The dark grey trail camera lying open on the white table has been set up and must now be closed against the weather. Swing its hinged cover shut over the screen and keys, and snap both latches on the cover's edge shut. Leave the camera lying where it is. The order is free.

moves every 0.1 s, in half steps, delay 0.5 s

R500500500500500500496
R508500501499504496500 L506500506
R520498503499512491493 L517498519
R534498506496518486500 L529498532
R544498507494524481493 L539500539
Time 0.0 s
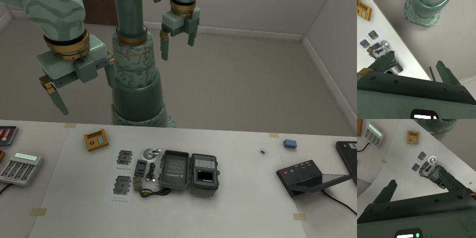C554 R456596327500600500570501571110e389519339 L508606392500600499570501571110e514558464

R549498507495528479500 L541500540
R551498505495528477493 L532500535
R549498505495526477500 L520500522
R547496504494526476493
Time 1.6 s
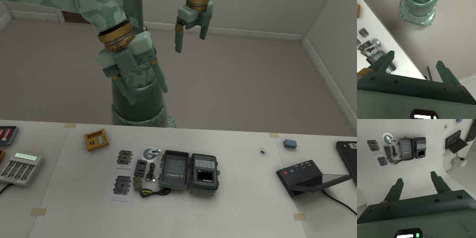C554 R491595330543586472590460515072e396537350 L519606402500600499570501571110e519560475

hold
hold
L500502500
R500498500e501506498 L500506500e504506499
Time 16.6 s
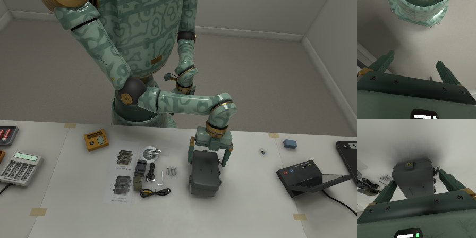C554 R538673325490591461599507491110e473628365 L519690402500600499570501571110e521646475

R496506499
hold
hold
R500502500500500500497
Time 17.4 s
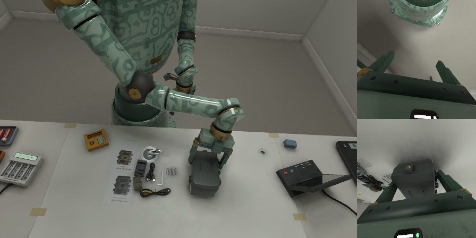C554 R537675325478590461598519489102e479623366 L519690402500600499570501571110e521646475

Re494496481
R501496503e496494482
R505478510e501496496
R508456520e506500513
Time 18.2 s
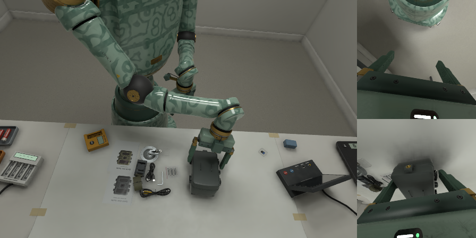C554 R537674325479590461598518489110e478623363 L519690402500600499570501571110e521646475

R487434536499498485500
R487448525499500491500e500510536
R493472514499500496500
hold
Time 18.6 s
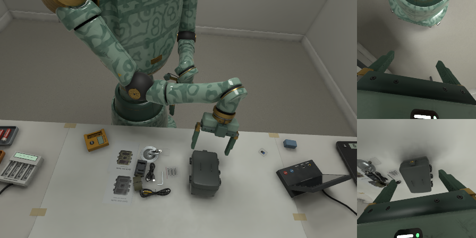C554 R539658335488591460599509491110e478627371 L519690402500600499570501571110e521646475

hold
hold
R499498502
hold
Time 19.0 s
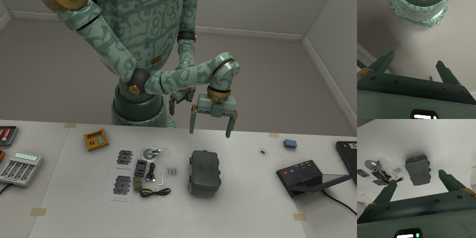C554 R537648340496592460600500492110e477629378 L519690402500600499570501571110e521646475

hold
hold
hold
hold
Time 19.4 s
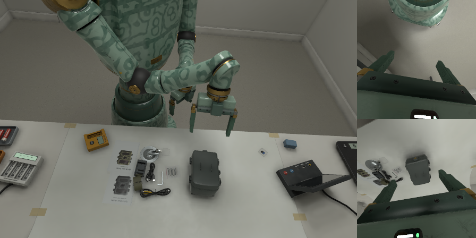C554 R537647340496592460600501492110e477629379 L519690402500600499570501571110e521646475

hold
hold
hold
hold
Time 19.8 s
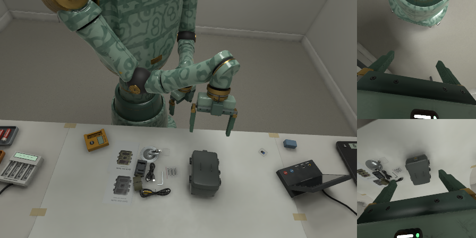C554 R537647340496592460600501492110e477629379 L519690402500600499570501571110e521646475

hold
hold
hold
hold
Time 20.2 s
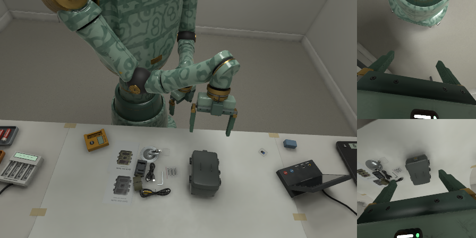C554 R537647340496592460600501492110e477629379 L519690402500600499570501571110e521646475

done
